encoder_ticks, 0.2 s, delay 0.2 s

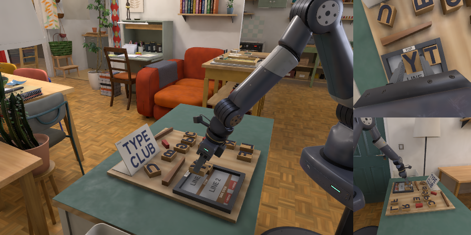R joints 6 45 94 -26 26 55, 553 -98 77, 27 -22 -94, -63 -77 0, 43. Torso joints 507. Base. Camera 781 550 540, -20 -90 -39, -98 21 2
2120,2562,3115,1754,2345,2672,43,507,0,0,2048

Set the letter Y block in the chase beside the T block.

2120,2570,3112,1748,2340,2678,33,507,0,0,2048
